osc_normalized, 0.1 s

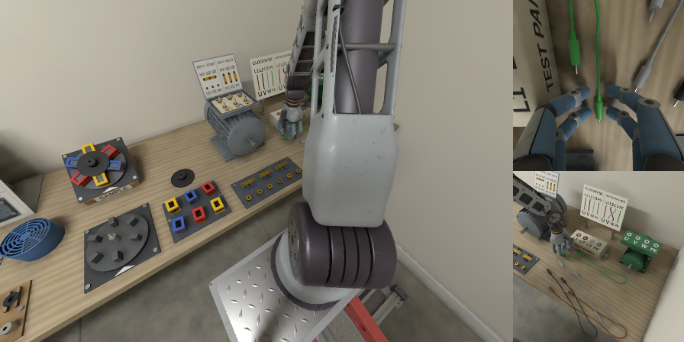R 740 -321 21, -1 -3 -100, -100 1 1, 22, tips 18 -19 146, 18 19 147, -18 19 147, -18 -19 147. Base. Camera 293 148 525, 53 -35 -78, -55 -84 0

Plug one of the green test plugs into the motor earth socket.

[-0.001, 0.000, -0.011, 0.000, 0.000, 0.000, 0.68, 0.000, 0.006, 0.000, 0.000, -0.014, -0.001, 0.000, -0.015, -0.001, 0.000, 0.014, -0.001, 0.000, 0.000, 0.000]
